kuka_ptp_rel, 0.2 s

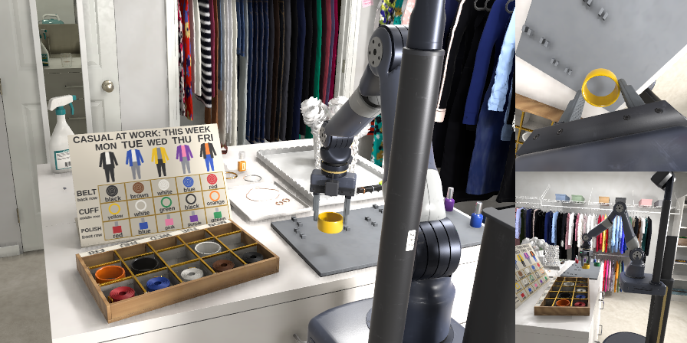R joints 8 30 98 0 52 29, 461 -54 1009, 0 -1 -100, -59 -81 1, 64. Torso joints 580. Base. Camera -624 626 1592, 86 -37 -34, -39 -92 3

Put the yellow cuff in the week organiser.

PTP_REL {A1 -6.49, A2 1.23, A3 -1.99, A4 0.02, A5 0.75, A6 6.48}
GRIP(54.0)
